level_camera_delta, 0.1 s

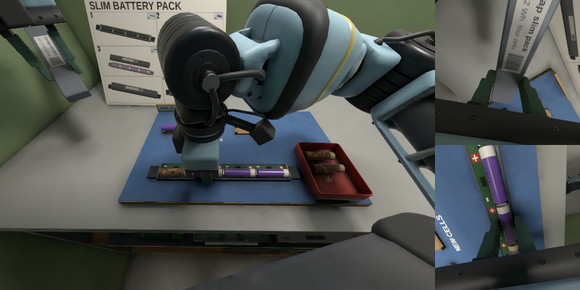R -21 263 160, 0 100 1, -1 1 -100, 24. L -323 124 315, 1 100 0, 75 -1 66, 39. Base. Head -13 49. Camera 302, 0 75 66, 100 0 0

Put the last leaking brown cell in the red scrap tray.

R500493500500500500508 L500500500500500500487 B500500500
